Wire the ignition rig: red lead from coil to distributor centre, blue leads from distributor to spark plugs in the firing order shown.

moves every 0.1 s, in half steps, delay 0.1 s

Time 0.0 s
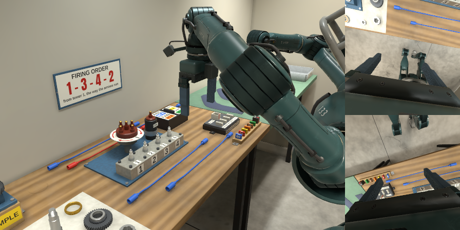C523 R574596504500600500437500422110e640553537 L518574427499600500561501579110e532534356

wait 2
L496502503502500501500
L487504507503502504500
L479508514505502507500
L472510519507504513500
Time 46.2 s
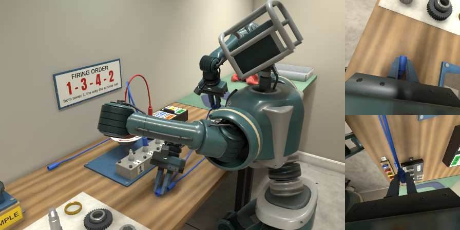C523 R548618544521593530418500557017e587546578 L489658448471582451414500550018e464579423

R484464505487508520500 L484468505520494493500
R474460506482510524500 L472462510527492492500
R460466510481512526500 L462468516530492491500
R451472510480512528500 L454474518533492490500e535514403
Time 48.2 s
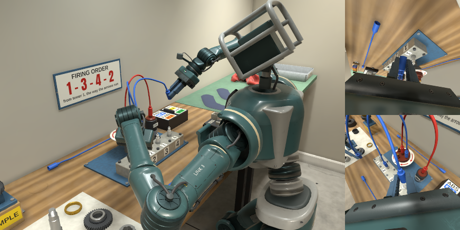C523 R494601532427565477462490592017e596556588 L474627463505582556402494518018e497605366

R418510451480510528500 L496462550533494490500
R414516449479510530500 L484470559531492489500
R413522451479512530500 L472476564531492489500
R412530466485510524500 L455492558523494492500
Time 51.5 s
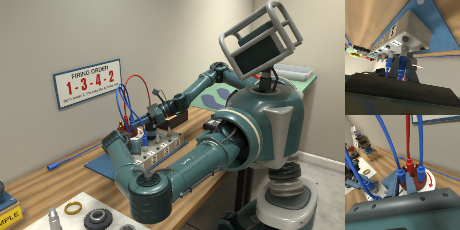C523 R459626515410536476475500597017e555589584 L463637483508559581400500509018e489600371

hold
hold
R502494501499500502510 L500496500500500500510
L500496500500500500509
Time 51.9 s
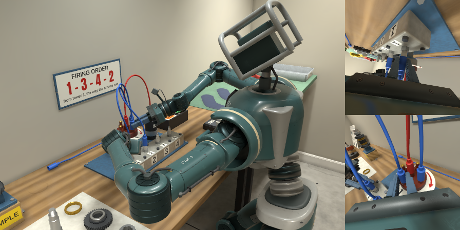C523 R459626515410537476475500597017e555588584 L463637483508559580400501509018e489600371

L500496500502500501500
hold
R502502501501500498500 L500500496
R524494506506498494500 L499486477
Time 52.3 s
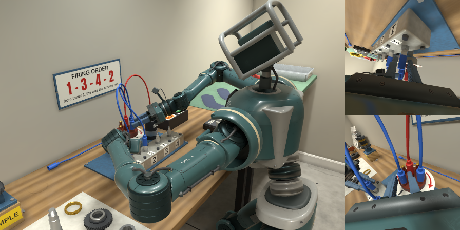C523 R459625516410536476475500597027e556588584 L463636483508559581400500509027e489599371

R550486513510496490500e535442512 L494468456
R572478523515494485500e555416512 L488454439497500501500
R581474530518492480500e572402510 L478446431495502502500
R586474538521492477500e583392497 L460448440490504506500
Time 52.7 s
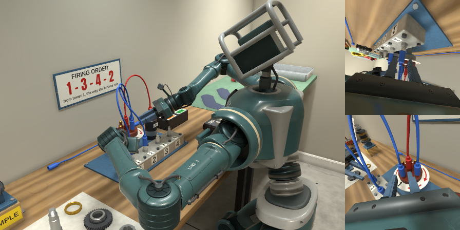C523 R469622518413543476472495596027e563577586 L461630475507559580400500509027e495603367

R584478543522490476500e588384480 L441460459486506508503
R572484548524490472500e585386460 L428492499480508512500
R555488553524490472500e571414461 L425526541474508513500
R536490556523490474500e547458480 L431548565474508515500
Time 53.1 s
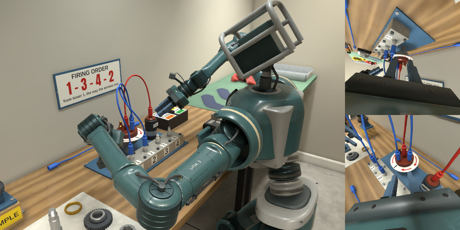C523 R486617527424561479463486592027e581554583 L450623466507567574401495514027e492600369

R516492559523490474500 L438554573473508517500
R496496562524488472500 L442554573473510517500
R480494566524488472500 L445550572472510519500
R463486573521488475500 L447544569472510519500
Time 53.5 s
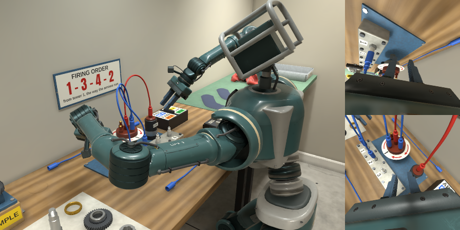C523 R490615540439578487453478586027e587550582 L436633480503581558403488522030e476588387

R451478578520490476500 L449536565472510519500
R445472580520492479500 L451528557470508518500
R444464579518492483500 L451520548469508520500
R446458578515492485500e445508475 L455512537474510518500
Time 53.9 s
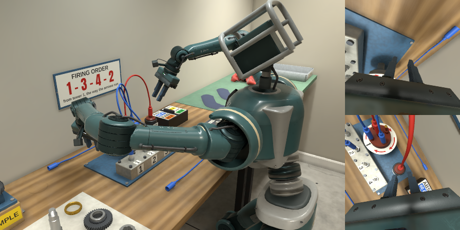C523 R480611557454589495443475578027e577554582 L424640493495592539407482533030e466582410

R450454580513494489500e443508471 L462506527478508515500
R458452577512496491500e444510469 L473504517483506511500
R464452574512496491500e443512467 L481502510489504508500
R475458566509496491500
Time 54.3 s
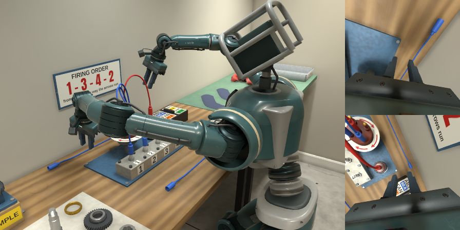C523 R470602574464593502436474573027e564557576 L415641500487597523412478542030e464580426

R487468552508498493500 L497500501
R496482532
hold
hold
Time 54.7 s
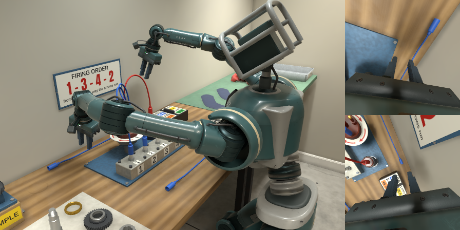C523 R467595585469595506433474570027e556559570 L414642500486597521413478543030e464579428

hold
hold
B499504500
B499512499
B499520498
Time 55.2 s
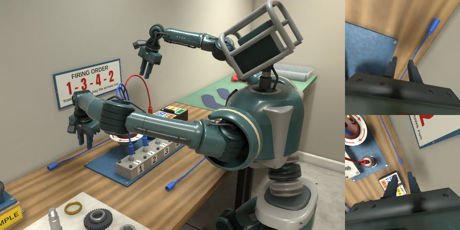C523 R466595585469595506434473570027e556559570 L414641500485597521413478543030e464579427

B499526498
B498529498
B498531498
B498531497
